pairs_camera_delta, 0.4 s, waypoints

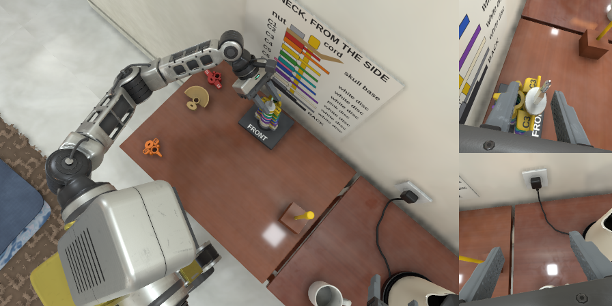R 350 299 711, 39 -38 84, 82 56 -13, 80. L 119 -142 961, 55 61 58, -65 74 -17, 40. Base. Camera 1117, 0 -23 -97

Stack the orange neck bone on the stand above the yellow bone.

R: position x=+0 y=+0 z=+0 | L: position x=-25 y=-23 z=-24 rotation rx=-0.1 ry=-0.2 rz=+1.6
